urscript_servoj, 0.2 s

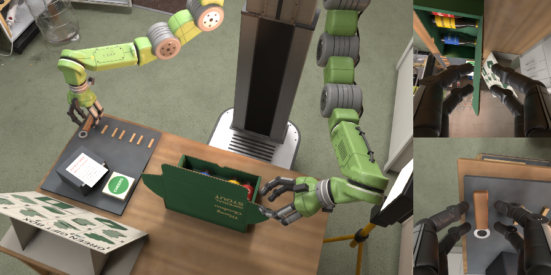R joints 46 10 42 48 149 116 -1, 466 -544 798, 17 3 -99, -12 99 1, 35, tips 19 -26 147, 18 26 147, -18 26 147, -18 -26 147. L joints 15 35 34 43 104 -139 -113, 657 162 1010, 12 -73 -67, 98 18 -1, 25, tips 19 21 146, 18 -21 146, -18 -21 147, -18 21 147. Torso joints 683. Base. Camera 1089 161 1910, -52 -20 -83, -35 94 -1
servoj([0.8011, 0.1765, 0.7296, 0.8459, 2.6061, 2.0261, -0.0122]) # right
rq_move(183) # right
set_thumb([0.019, -0.026, 0.147]) # right
set_index([0.018, 0.026, 0.147]) # right
set_middle([-0.018, 0.026, 0.147]) # right
set_ring([-0.018, -0.026, 0.147]) # right
servoj([0.2690, 0.6082, 0.5853, 0.7525, 1.8205, -2.4243, -1.9780]) # left
rq_move(204) # left
set_thumb([0.019, 0.021, 0.146]) # left
set_index([0.018, -0.021, 0.146]) # left
set_middle([-0.018, -0.021, 0.147]) # left
set_ring([-0.018, 0.021, 0.147]) # left
set_torso([0.683])
set_base([0.000, 0.000, 0.0000])

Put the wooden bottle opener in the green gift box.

servoj([0.8017, 0.1780, 0.7105, 0.8479, 2.6231, 1.9953, 0.0027]) # right
servoj([0.2692, 0.6081, 0.5854, 0.7521, 1.8213, -2.4247, -1.9777]) # left
rq_move(203) # left
set_thumb([0.019, 0.021, 0.147]) # left
set_index([0.018, -0.021, 0.147]) # left
set_middle([-0.018, -0.020, 0.146]) # left
set_base([0.000, 0.000, 0.0001])
